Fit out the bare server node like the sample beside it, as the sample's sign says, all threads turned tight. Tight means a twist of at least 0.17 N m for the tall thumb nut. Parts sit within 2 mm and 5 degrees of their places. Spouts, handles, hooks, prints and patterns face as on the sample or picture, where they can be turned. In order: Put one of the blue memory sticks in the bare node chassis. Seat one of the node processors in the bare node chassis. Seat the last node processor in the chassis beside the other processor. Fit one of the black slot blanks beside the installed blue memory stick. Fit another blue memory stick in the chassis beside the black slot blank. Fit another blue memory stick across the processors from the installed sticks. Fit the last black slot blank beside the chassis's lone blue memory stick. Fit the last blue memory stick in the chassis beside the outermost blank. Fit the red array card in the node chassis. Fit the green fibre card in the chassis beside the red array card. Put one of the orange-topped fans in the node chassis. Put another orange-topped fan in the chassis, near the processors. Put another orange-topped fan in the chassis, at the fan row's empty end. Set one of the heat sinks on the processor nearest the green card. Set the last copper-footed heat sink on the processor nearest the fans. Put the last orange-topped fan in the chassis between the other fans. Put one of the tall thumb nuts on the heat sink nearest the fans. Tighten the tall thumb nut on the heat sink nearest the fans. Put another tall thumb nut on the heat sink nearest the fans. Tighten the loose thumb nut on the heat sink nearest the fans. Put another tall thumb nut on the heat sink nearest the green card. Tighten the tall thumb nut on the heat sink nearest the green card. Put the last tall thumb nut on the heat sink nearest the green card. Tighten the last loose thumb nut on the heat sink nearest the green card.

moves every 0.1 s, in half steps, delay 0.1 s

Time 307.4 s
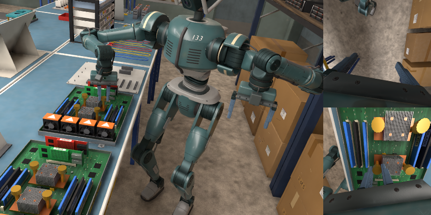C530 R453654517499600500400499495024e424608586 L587618441500600500594500466110e649588475

R502500501499612502500
R502500501499612502500
R502500501500614500500
R502500501500614500500
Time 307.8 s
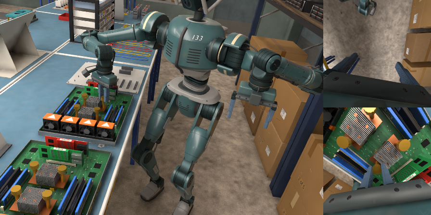C530 R453654517498600500428499570024e424610586 L587618441500600500594500466110e649588475

R502500501500612500500
R500500500500612500500
R500500500500614500500
R499500502500604500500
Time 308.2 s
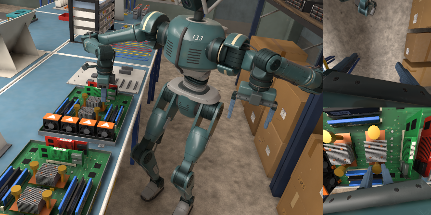C530 R453654517499600500514500599024e425614586 L587618441500600500594500467110e649588475

R499500502500566500500
R499500502500526500500
hold
hold
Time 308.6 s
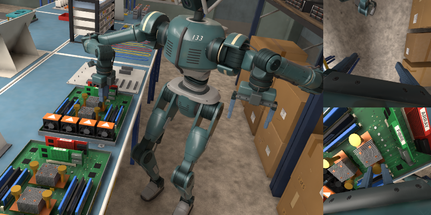C530 R453654517499600500541501591024e425614586 L587618441500600500594500467110e649588475

R500500500500548500500e500496497
R500500500500586500500
R500500500500564500500
hold
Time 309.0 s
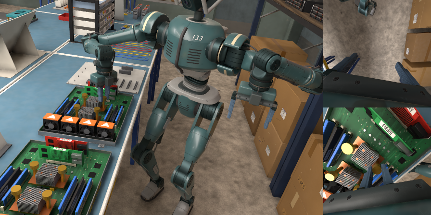C530 R453654517499600500571501570024e425614586 L587618441500600500594500467110e649588475

R500500500500506500500
hold
R500500500500502500510
R500500500500502500508
hold
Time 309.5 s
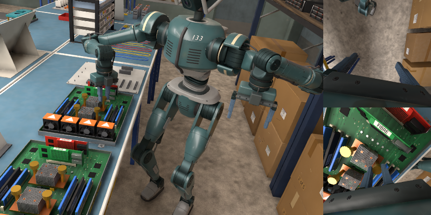C530 R453654517498600500574501567031e426615586 L587618441500600500594500466110e649588475

hold
R502498501
R502490501
R500478500
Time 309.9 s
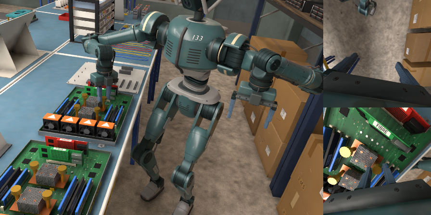C530 R453653517499600500575501566032e426615586 L587618441500600500594500466110e649588475

R498458499
R500438500500500500540e489456492
R505418506500498500540e482426497
R508404516500496500540e484412501
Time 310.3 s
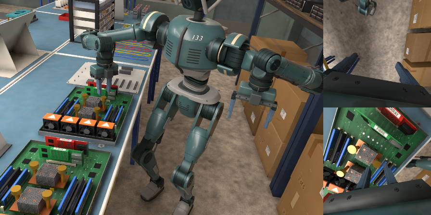C530 R453640518498600500574501567044e423605584 L587618441500600500594500466110e649588475

R518402530501492498540e487412515
R525410540501490498537e492414524 Le501502498
R525428543501490498500e498426526
R523448539500492497500e502444528
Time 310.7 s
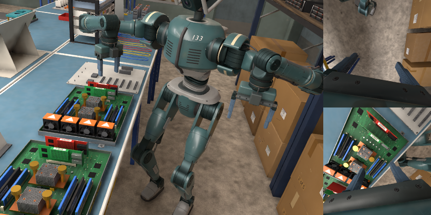C530 R457622525499600500570501571076e422590587 L587618441500600500594500467110e649588475

R517470527500494497500e501464526
R510484517501496498500e502482511
Re500492503
hold
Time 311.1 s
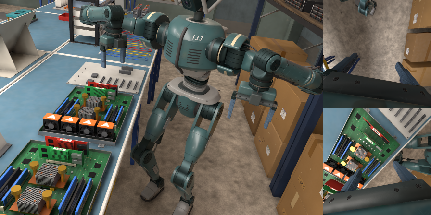C530 R461616530500600500567500574090e422582592 L587618441500600500594500466110e649589475

hold
hold
R500500500
hold
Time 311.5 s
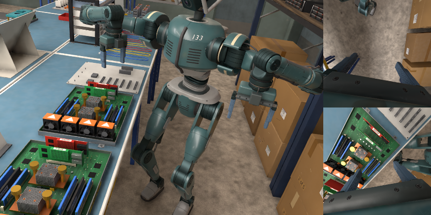C530 R460616530500600500568500574090e422581592 L587618441500600500594500466110e649588475

hold
hold
hold
hold
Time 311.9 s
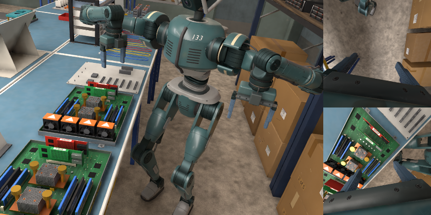C530 R460616530500600500568500574090e422581592 L587618441500600500594500467110e649588475

done
